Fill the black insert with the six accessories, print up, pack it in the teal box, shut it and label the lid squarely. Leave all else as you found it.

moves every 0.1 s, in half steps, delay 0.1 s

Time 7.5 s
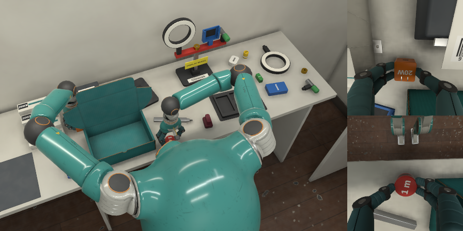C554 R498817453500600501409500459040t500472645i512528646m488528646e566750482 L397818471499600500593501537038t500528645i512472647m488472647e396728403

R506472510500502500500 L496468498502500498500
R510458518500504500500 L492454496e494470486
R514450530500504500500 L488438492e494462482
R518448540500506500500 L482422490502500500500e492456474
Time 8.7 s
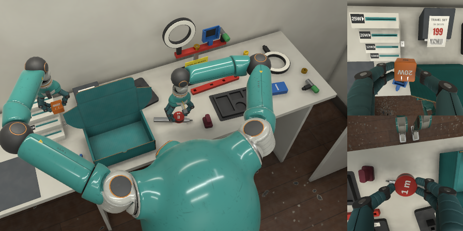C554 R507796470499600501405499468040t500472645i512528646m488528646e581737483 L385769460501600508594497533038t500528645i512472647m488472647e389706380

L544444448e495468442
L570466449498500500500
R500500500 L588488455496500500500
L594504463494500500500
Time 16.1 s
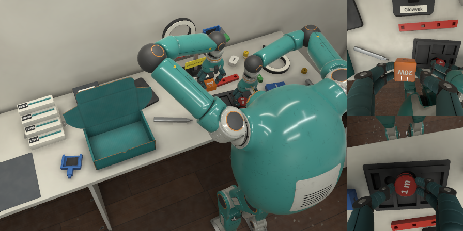C554 R581811501499600501404499471040t500471645i512528646m488528646e646749538 L540777495500600500595500530038t500528645i512472647m488472647e484696451

R496506500
R496510498
R496512498
R498514498
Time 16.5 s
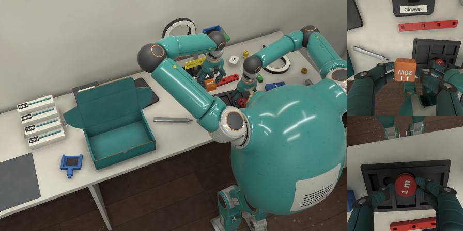C554 R580812501499600500404499471040t500471645i512528646m488528646e645750538 L540777495500600500595500530038t500528645i512472647m488472647e484696451

R500516500
R500516500
R500514500t500512497i500490498m500491498
R500508500t500504499i500497499m500497499
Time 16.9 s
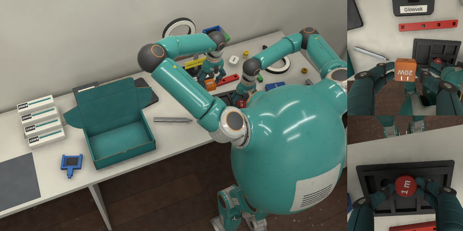C554 R580816501499600500404500471040t500471645i512528646m488528646e645752538 L540777495500600500595500530038t500528645i512472647m488472647e484696451

R500504500t500499500i500501500m500501500
Rt500498500i500502500m500502500
R500500500t500497500i500503500m500504500
Rt500496500i500504500m500505500
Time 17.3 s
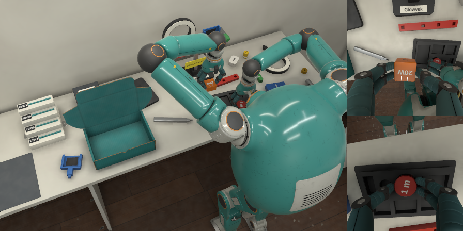C554 R580816501499600501404499471044t500468645i512530646m488529646e645753538 L540777495500600500595500530038t500528645i512472647m488472647e484696451

Rt500495500i500506500m500507500
Ri500504500m500507500
hold
Rm500502500
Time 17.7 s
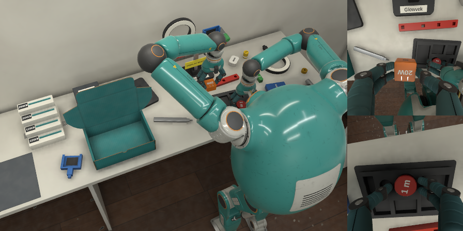C554 R580816501499600501404499471054t500464645i512535646m488536646e645753538 L540777495500600500595500530038t500528645i512472647m488472647e484696451

Rm500500501
R500496502
R500488506m500499500
R502474516500498500500m500499500
R504464528t500504500i500496500m500496500 L502500500
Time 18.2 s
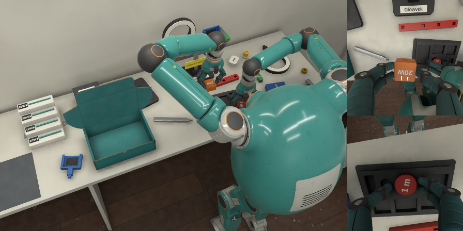C554 R580815502499600500404499471055t500464645i512535646m488537647e645752538 L540777495500600500595500530038t500528645i512472647m488472647e484696451

R508458546500496500500t500505500m500494500 L512506506
R513458564500494500500i500496500m500495500 L524514514
R515464580500494500500t500505500i500496500m500495500 L544528524
R517474590t500505500i500496500m500495500 L562538533
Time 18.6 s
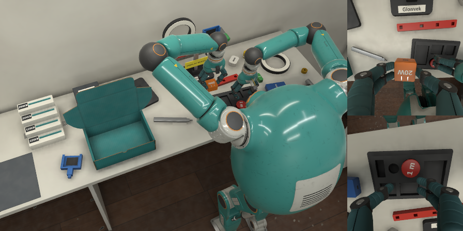C554 R582806513499600500405499468046t500468645i512531646m488531647e654744539 L544779497500600500595500530038t500528645i512472647m488472647e488697457

R517484596502496500500i500496500m500495500 L574544539t500485496i500514496m500514496
R519492598502494500500t500502500i500499500m500498500e532480500 L578546541e569518575
R519496596t500507499i500495500m500495499 L578544539
R517498598502498500500t500502500i500499500m500498500 L578542539
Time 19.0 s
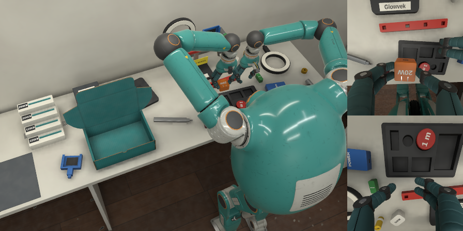C554 R586802532500600501406500465038t500472645i512528646m488527647e660740539 L558788505500600500595500530038t500528645i512473646m488473646e498700470

R517498600502498500500t500507498i500495499m500494499 L580542541
R517498600502498500500t500497500i500500501m500501500 L580542541
R515498598500496500500t500497501 L576544539
R515496598i500501501 L574548537e576538539
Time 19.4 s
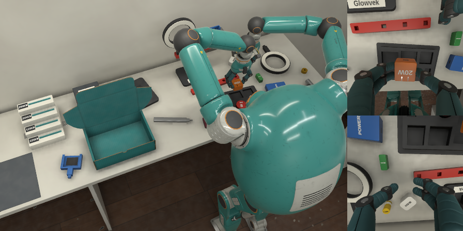C554 R590802553500600501407500463030t500477644i512525646m488523646e663740539 L575797513500600500595500530038t500528645i512473646m488473646e514708483

R513496596500498502500 L562548533
R513498596502496502500 L548546526
R511504584502496500500 L530536516
R507506566500496498500 L514522508
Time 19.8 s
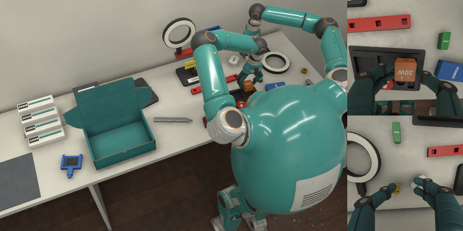C554 R594801575499600500408499461036t500473646i512526647m488526646e660740539 L589808520500600499595500530038t500528645i512473646m488473646e529717491

R504506544
R504506524
R502504510
R502502502502500500500e500492500 L500500500
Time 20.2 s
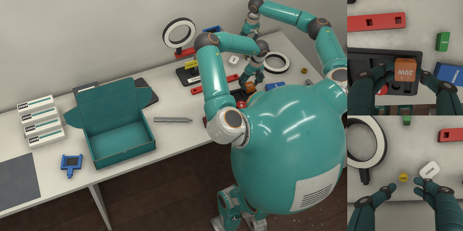C554 R595802585500600499409500459036t500473646i512526647m488526646e654741540 L591811522500600500595500530038t500528645i512473646m488473646e531719492

hold
hold
L500506494
L500510490500502500500
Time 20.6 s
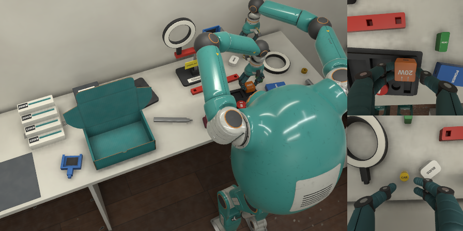C554 R595803585500600500409500459036t500473646i512526647m488526646e654740540 L591811522500600500595500530038t500528645i512473646m488473646e531719491

L500512490
L500514490
L500516494
L500518498
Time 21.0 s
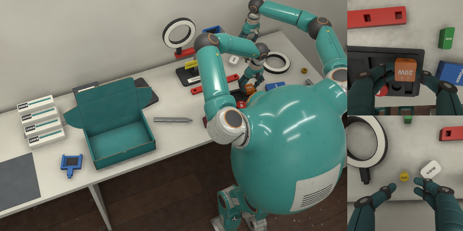C554 R595803585500600500409500459036t500473646i512526647m488526646e654740540 L591813519500600500596500529038t500528645i512473646m488473646e531720492

L500518500
L500516500t500488497i500510497m500510497
L500514500t500496499i500503499m500503499
Lt500501500i500499500m500499500
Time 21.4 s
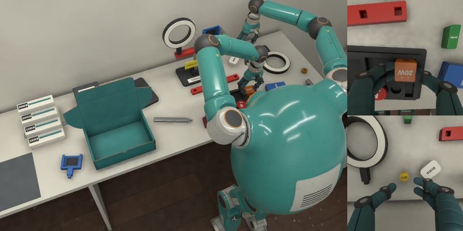C554 R595802585500600500409500459036t500473646i512526647m488526646e654740540 L591816519500600500596500529038t500529645i512473646m488473646e531722492

R500500502 Lt500502500i500498501m500498501
Lt500503500i500497500m500497500
Lt500504500i500496500m500496500
Li500496500m500496500
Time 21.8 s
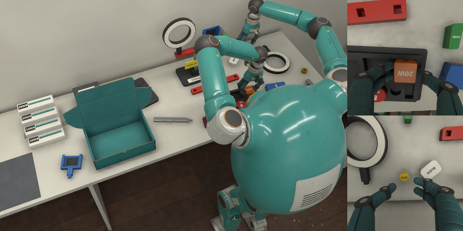C554 R595803585500600500409500459036t500473646i512526647m488526646e654740540 L591817519500600500596500529043t500531645i512471646m488471646e532722492

Lt500504500m500496500
L498500500i500497500m500496500
L498490500t500501500m500496501
L500480500t500496500i500503501m500502501
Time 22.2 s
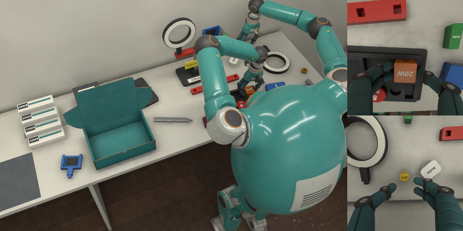C554 R595803585500600500409500459036t500473646i512526647m488526646e654740540 L591817519500600500596500529051t500535645i512467646m488467646e531722492

L502476500t500488501i500511501m500511501
L500482500t500488500
L500488500t500488500i500512500m500512500
L500492500t500498499i500501499m500501499
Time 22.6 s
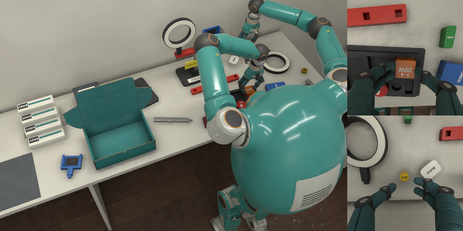C554 R595802585500600500409500459036t500473646i512526647m488526646e654740540 L591813519500600500596500529035t500527646i512474647m488474647e531720492

L500494500t500493498i500506498m500506498
L502494500t500494498i500506498m500505498
L502498500t500493498m500506499
L500502500t500502501i500498501m500499501
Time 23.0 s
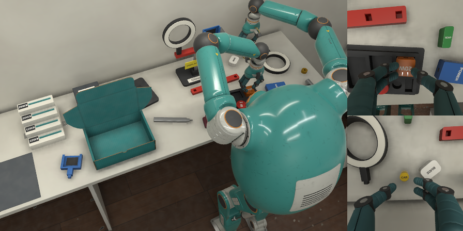C554 R595803585500600500409500459036t500473646i512526647m488526646e654740540 L591812519500600500596500529021t500519644i512481646m488480645e531719491

Lt500497500i500502500m500502500
Lt500504502i500497501m500498501
Lt500496499i500504499m500503499
Lt500501501i500499501m500499501
Lt500495499i500503500m500503500
L500504500t500503501i500499501m500499501
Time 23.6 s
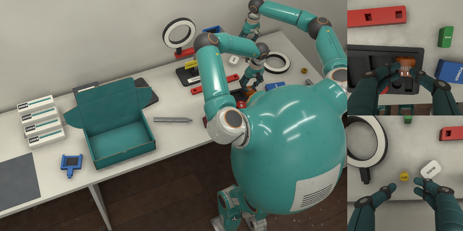C554 R595803585500600500409500459036t500473646i512526647m488526646e654740540 L591812519500600500596500529016t500516644i512483646m488482646e531719491

L500508500
L500514500
L500520500
L500528500i500498501
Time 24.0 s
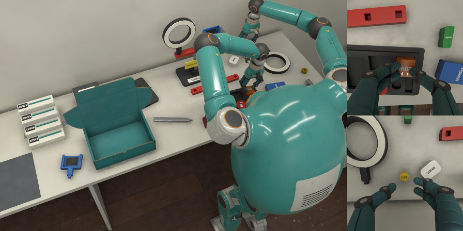C554 R595802585500600500409500459036t500473646i512526647m488526646e654740540 L591813519500600500596500529017t500517645i512483646m488483646e531719491

L498530500t500503501
R502512500 L498528498
R506528496 Lt500504502m500499502
R508540496 L498522498i500497502m500498502
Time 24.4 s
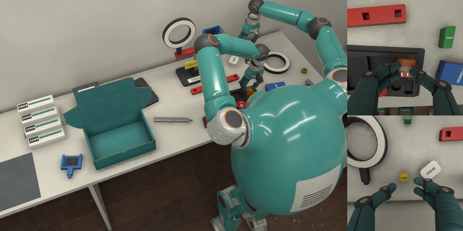C554 R595804585500600500409500459036t500473646i512526647m488526646e654742539 L591814519500600501596499529017t500518644i512483646m488483645e531720492

R506544500 L498516498
R502536500 L500510498t500504503i500496502m500498503
R502526500 L500504498
R500514500 L500502498t500505503
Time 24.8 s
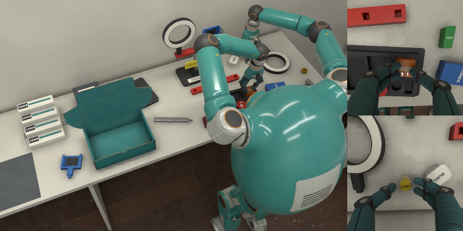C554 R597813584500600500409500459036t500473646i512526647m488526646e655745539 L591814519500600500596500529017t500518645i512483646m488483646e531720492

R500506500 Li500497501m500497502
Lt500502500m500496501
Rt500507500i500493500m500495501 Lt500498498
Rt500513500i500487500m500489501 L498504498i500499500
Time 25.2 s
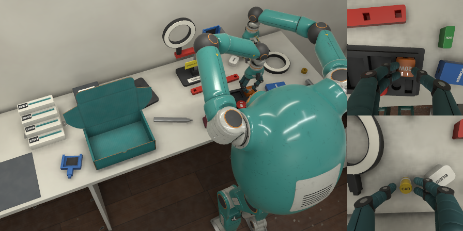C554 R597814584500600500409500459036t500473646i512526647m488526646e655746539 L591813519500600500596500529023t500522647i512480647m488483647e531720492

Rm500489501 Li500500499
Rt500503499i500497499m500498499
Rt500507497i500495498m500495498 Li500501500
Rt500513494i500491496m500490495 Li500502500m500496500
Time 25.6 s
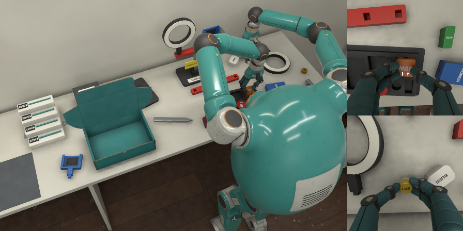C554 R596814584500600500409500459020t500481646i512517647m488519647e655746539 L591813519500600500596500529021t500519645i512480647m488483647e531720492

Rt500516493i500488495m500487495
Lm500496500
Rt500515494i500489496m500487496
hold
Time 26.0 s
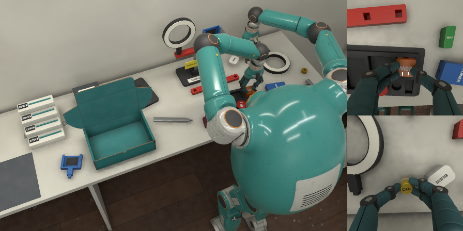C554 R597814584500600500409500459016t500484645i512515646m488518646e655746539 L591813519500600500596500529021t500519645i512482647m488481647e531720492

Rt500510496i500493498m500491497
R500500500
R500496498 L500498498500498500500t500499500m500499501
R500488494m500490497 L494490494500492500500t500506500i500494499m500493500
R500472486500502500500 L484474488500480498500t500515500i500485500m500486500
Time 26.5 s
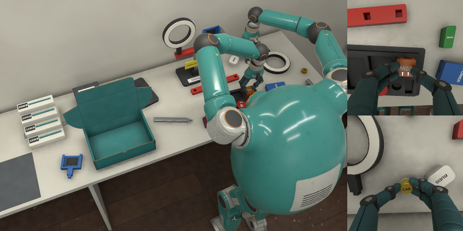C554 R596814584500600500409500459017t500484645i512516646m488519646e655746539 L591813519500600500596500530022t500519645i512482647m488480647e531720492

R502458474 L470462482500470498500t500523500i500477500m500480499
R502450456 L452460472500460500500t500526500i500473500m500476500
R503450438498502500500e540468498 L434464465498450500500t500527500i500472500m500473500
R503460420498504500500e542472496 L422472463498446500500t500528500i500471500m500472500
